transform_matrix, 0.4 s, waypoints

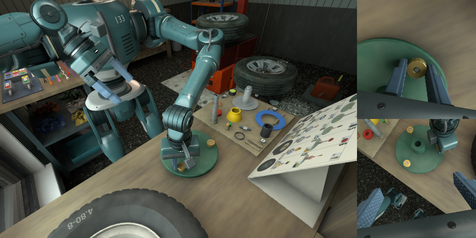R 327 -51 291, 33 43 -84, 78 -63 -1, 110. L 501 16 42, 0 0 -100, -52 -85 0, 29. Base. Camera 767 -158 526, -63 41 -66, 59 80 -6
right matrix: 0.536 0.776 0.333 0.327 0.649 -0.631 0.425 -0.051 0.540 -0.012 -0.842 0.291; gripper: 0.110
left matrix: 0.851 -0.525 -0.002 0.501 -0.525 -0.851 -0.002 0.016 0.000 0.003 -1.000 0.042; gripper: 0.029
base: 0.000 0.000 0.000

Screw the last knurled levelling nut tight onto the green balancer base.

right matrix: 0.536 0.776 0.333 0.328 0.649 -0.631 0.425 -0.051 0.540 -0.012 -0.842 0.291
left matrix: 0.846 -0.533 -0.001 0.501 -0.533 -0.846 -0.001 0.016 0.000 0.001 -1.000 0.042; gripper: 0.041
